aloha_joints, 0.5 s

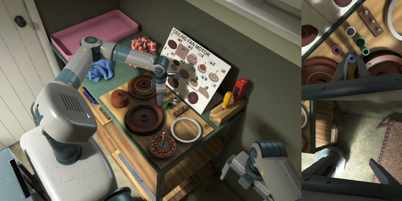R joints -30 125 35 127 -65 73 -127, 447 -336 245, 0 0 -100, 0 -100 0, 128. L joints 82 46 -92 101 -97 83 -158, 608 271 28, 0 0 -100, -54 -84 0, 30. Torso joints 661. Base. Camera 28 -390 1075, 40 51 -76, 79 -62 0
[1.436, 0.810, -1.611, 1.761, -1.691, 1.448, -2.753, 0.24, -0.516, 2.188, 0.619, 2.222, -1.134, 1.266, -2.216, 1.00, 0.661, 0.000, 0.000, 0.000]

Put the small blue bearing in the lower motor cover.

[1.491, 0.871, -1.578, 2.015, -1.650, 1.526, -2.567, 0.17, -0.516, 2.188, 0.619, 2.222, -1.133, 1.266, -2.216, 1.00, 0.661, 0.000, 0.000, 0.000]
